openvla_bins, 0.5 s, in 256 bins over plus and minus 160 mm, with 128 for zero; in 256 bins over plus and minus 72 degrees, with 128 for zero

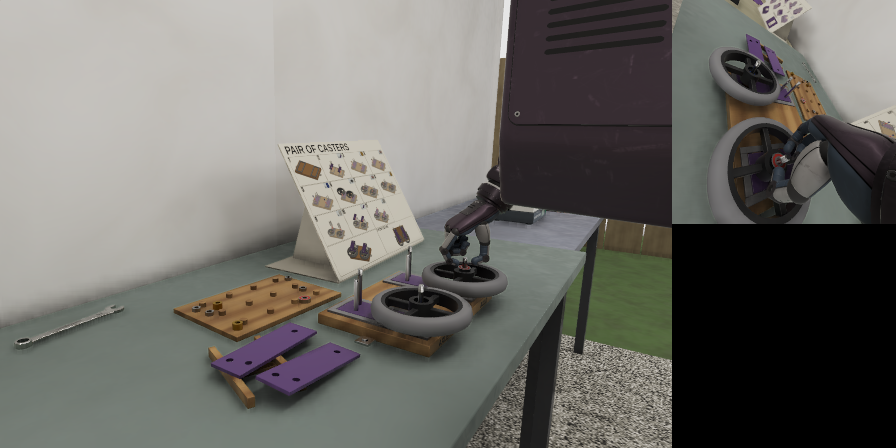R 226 74 817, -1 98 21, -99 3 -16, 12, tips 14 22 91, 14 57 92, 5 37 62, -8 34 55, -18 33 50. Base. Camera 307, 1 -98 -21

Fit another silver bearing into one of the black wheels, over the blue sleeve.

128 128 128 128 128 128 16 128 131 126 129 122 126 128 128 127 128 128 126 128 128 126 128 128 128
